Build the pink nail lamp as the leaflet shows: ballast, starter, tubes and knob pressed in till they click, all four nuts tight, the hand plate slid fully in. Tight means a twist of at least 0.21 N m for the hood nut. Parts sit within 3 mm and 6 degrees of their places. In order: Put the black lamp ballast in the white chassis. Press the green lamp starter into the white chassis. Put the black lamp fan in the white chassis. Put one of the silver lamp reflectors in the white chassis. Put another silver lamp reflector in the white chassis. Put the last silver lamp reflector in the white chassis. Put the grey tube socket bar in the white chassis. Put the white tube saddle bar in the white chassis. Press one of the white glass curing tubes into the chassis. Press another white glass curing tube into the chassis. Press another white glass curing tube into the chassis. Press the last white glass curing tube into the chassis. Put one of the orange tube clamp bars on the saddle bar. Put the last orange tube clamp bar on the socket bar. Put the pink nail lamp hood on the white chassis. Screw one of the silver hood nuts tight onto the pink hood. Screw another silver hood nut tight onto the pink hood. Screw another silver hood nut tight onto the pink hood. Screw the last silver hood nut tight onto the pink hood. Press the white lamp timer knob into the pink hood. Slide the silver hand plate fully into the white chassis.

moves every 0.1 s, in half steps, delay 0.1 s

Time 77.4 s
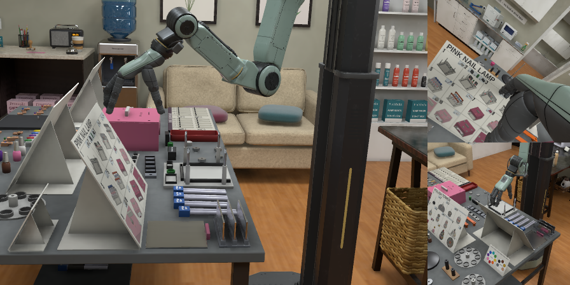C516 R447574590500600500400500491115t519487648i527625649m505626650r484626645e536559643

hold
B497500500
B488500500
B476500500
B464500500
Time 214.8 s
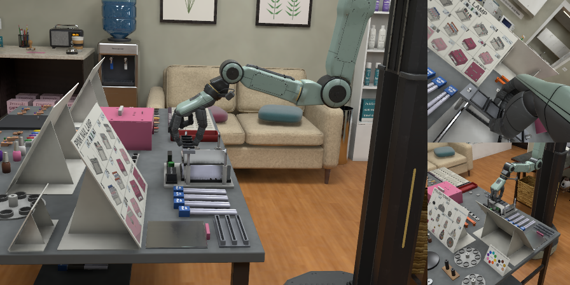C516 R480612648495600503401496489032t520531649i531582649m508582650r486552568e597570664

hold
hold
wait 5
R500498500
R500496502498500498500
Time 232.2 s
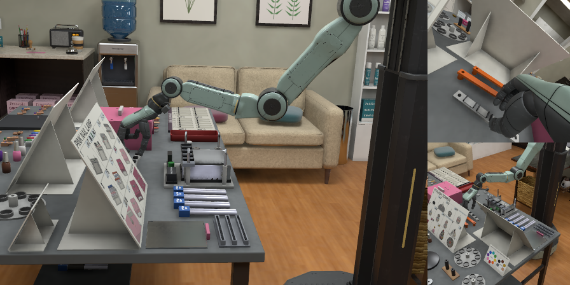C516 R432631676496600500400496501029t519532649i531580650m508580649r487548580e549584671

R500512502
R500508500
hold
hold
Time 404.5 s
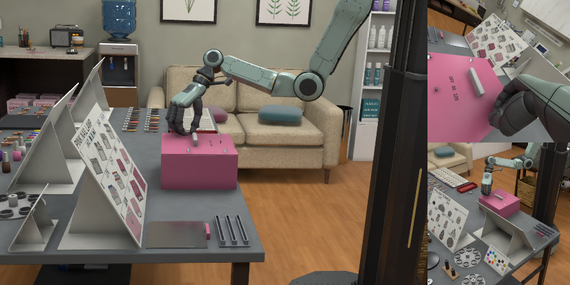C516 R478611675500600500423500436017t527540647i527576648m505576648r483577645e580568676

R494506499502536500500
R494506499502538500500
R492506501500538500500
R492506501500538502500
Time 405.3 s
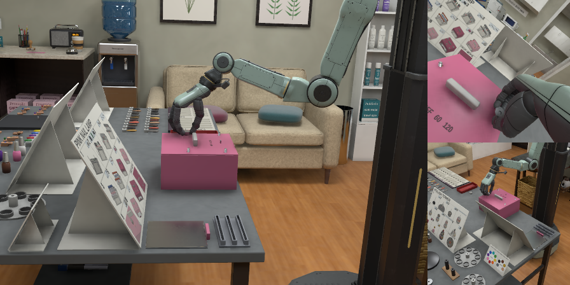C516 R478611674500600500401500485018t516538647i528573648m505580649r483577645e590571670

R492506503500540500500
R490506503502538502500t509525491
R492506503502522502500
R491506505500508500500t513525492i498496499
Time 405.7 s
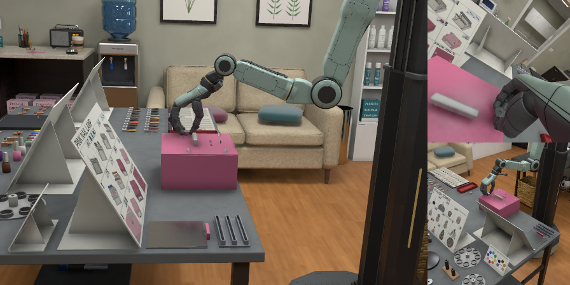C516 R478611674500600500401500514018t512538646i528572648m505579649r483577645e592572667

hold
Rt515525492
Rt512519494i499497498m500494498
Rt504507499i500499500m500498500
Rt499500500i501500500m500501500
R493506505t499500500i500501500r500501500
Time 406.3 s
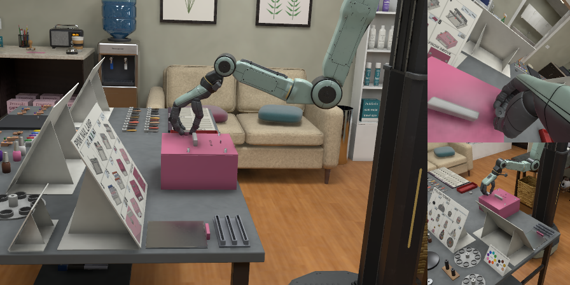C516 R478611674501600500401501516019t512537647i528572647m505579649r483577645e591572667

Rt500500499r500502500
Ri499502500m500502500
Rt500501499r500502500
R499506506i500501500
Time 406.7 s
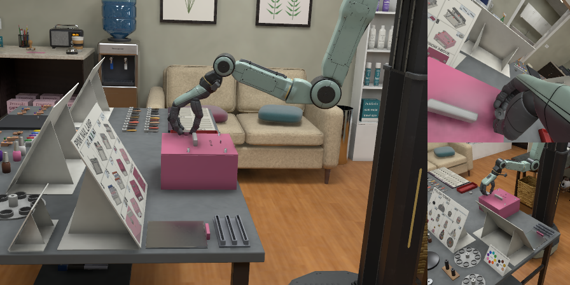C516 R477611674501600500401501517024t511534647i528574648m505580649r483579645e591572667

R501506510500496502500t500502500i500501500
R501506510500478502500t508497502i499507502m500501501r500502500
R501506506502458500500t507499502i499505502m500502501r501500500
R500506504500450500500t505503501i499501501m500500501r500497500
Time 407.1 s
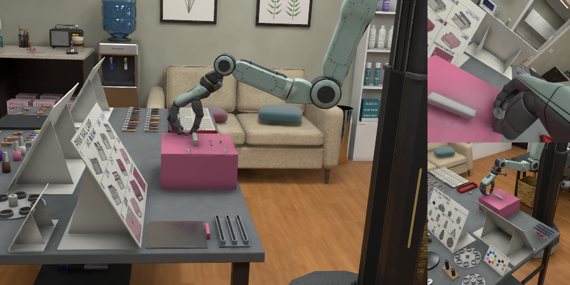C516 R477611675500600500400500505027t516534647i527579649m505582649r483580645e591572668

R500508502500448500500t502506500i500497500m500499500
R500508500500444500500t500504499i500498499
R498508502500442500500t499506498i500496499m500497499r500498500
R498508504500440500500t500515496i500492498m500495499
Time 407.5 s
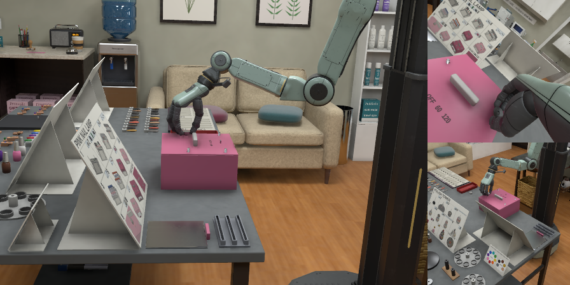C516 R478611675500600500407500464024t522536648i527577649m505581649r483577645e587570671

R496508504500442500500t500525492i500487497m501493498
R496506504500464500500t499525491i500488496m501494498
R496506504500490500500t497526491i500487496m500495498r500498500
R496508502500514500500t496525491i500486496m500496499
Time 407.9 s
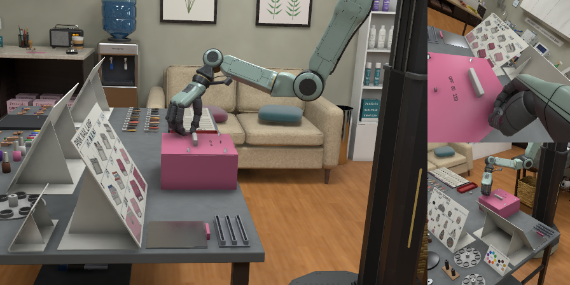C516 R478611675500600500423500436018t526539647i527575649m506576648r484576645e579568675

R496506500500530500500
R494508499500536500500
R494508501500538500500
R494508499502538500500
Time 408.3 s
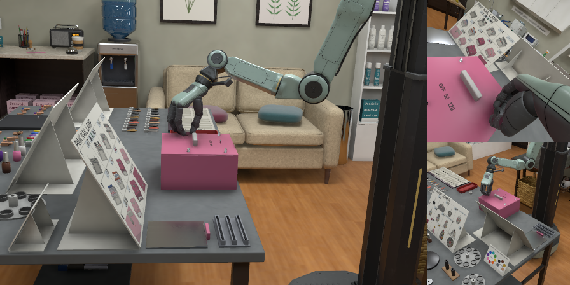C516 R478611675500600499411500455018t522538648i528574649m505577649r484574645e583569674

R494508499502538500500
R492508501502538502500
R492508501500538502500t505526491i498490496m500492497
R492508501500538502500
